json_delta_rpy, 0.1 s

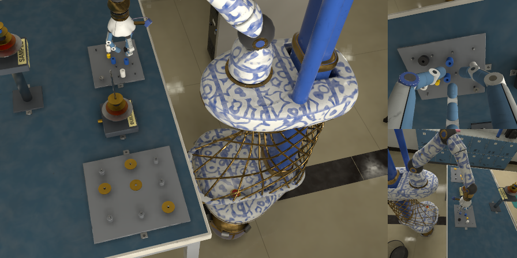R 445 -224 887, 0 0 -100, 63 78 0, 26, tips 0 -21 147, 18 11 146, -18 10 146. Base. Camera 525 939 2028, -17 -55 -82, -97 25 3

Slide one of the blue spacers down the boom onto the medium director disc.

{"arm": {"position": {"x": -0.9, "y": -1.4, "z": -7.9}, "rotation": {"roll": -0.1, "pitch": -0.4, "yaw": -0.4}, "grip": 0.19}}
